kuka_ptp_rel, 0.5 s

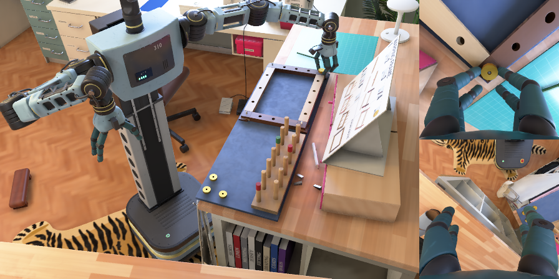R joints 115 69 -86 110 109 -111 -45, 401 -300 1218, 0 0 -100, 0 100 0, 112, tips 19 -66 131, 19 66 131, -19 66 131, -19 -66 131. L joints 70 82 -84 44 -81 78 126, 350 713 968, 0 -1 -100, -97 25 -1, 25, tips 18 21 131, 19 -21 131, -19 -20 131, -19 20 131. Torso joints 768. Base. Camera 1314 -574 2049, -61 40 -69, 62 78 -9

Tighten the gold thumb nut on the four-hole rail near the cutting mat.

L: PTP_REL {A1 -0.45, A2 0.32, A3 0.36, A4 0.51, A5 -0.03, A6 -0.06, A7 2.59}
L: GRIP(6.9)
L: SET_thumb({thumb_x -0.1, thumb_y -5.4, thumb_z -2.7})
L: SET_index({index_x 0.0, index_y 11.8, index_z -3.9})
L: SET_middle({middle_x 0.0, middle_y 10.3, middle_z -3.5})
L: SET_ring({ring_x 0.0, ring_y -10.1, ring_z -3.5})
